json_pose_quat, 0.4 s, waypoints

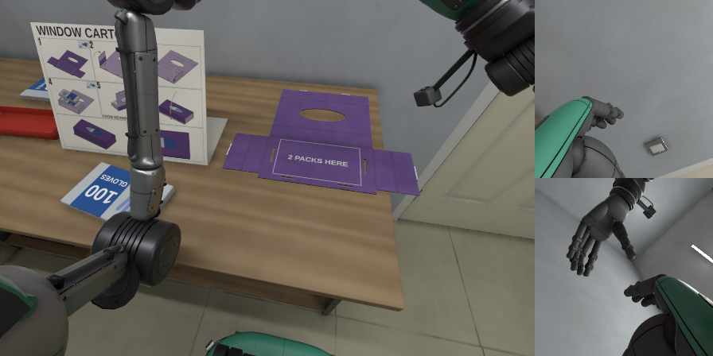R 588 -55 421, 89 34 30, -44 80 40, 96, tips 15 -12 123, 21 106 124, 4 106 125, -13 107 122, -28 104 102. L 580 82 430, 44 -89 11, -90 -43 12, 96, tips 15 12 123, 21 -106 124, 4 -106 125, -13 -107 122, -28 -104 102. Base. Head 12 45. Camera 130 17 475, 60 15 -78, 21 -98 -2
{"right": {"position": [0.588, -0.055, 0.421], "rotation": [0.742, 0.020, 0.592, 0.313], "gripper": 0.096, "thumb": [0.015, -0.012, 0.123], "index": [0.021, 0.106, 0.124], "middle": [0.004, 0.106, 0.125], "ring": [-0.013, 0.107, 0.122], "little": [-0.028, 0.104, 0.102]}, "left": {"position": [0.580, 0.082, 0.430], "rotation": [0.431, 0.587, -0.317, 0.608], "gripper": 0.096, "thumb": [0.015, 0.012, 0.123], "index": [0.021, -0.106, 0.124], "middle": [0.004, -0.106, 0.125], "ring": [-0.013, -0.107, 0.122], "little": [-0.028, -0.104, 0.102]}, "base": [0.000, 0.000, 0.000], "head": [0.208, 0.785]}

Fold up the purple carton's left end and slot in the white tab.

{"right": {"position": [0.638, -0.047, 0.277], "rotation": [0.434, 0.265, 0.773, 0.380]}}
